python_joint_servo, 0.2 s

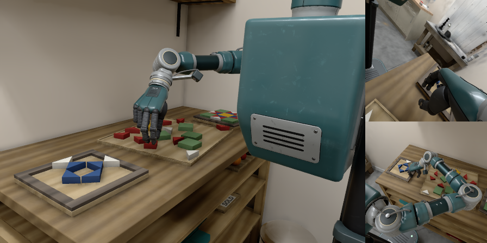R joints 89 41 -92 108 119 -63 -57, 418 7 93, 0 4 -100, -43 90 4, 29, tips 15 25 124, 24 69 126, 6 68 125, -10 40 66, -21 39 60. Torso joints 648. Base. Camera -108 495 330, 64 -73 -26, -74 -67 5
arm.servo_j([1.546, 0.714, -1.607, 1.883, 2.081, -1.092, -0.998])
arm.gripper.move(0.029)
arm.move_thumb(0.015, 0.025, 0.124)
arm.move_index(0.024, 0.069, 0.126)
arm.move_middle(0.006, 0.068, 0.125)
arm.move_ring(-0.010, 0.040, 0.066)
arm.move_little(-0.021, 0.039, 0.060)
torso.move(0.648)
base.move(0.000, 0.000, 0.000)

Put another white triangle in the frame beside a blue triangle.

arm.servo_j([1.530, 0.851, -1.609, 1.923, 2.135, -1.195, -1.177])
arm.move_index(0.023, 0.069, 0.126)
torso.move(0.646)
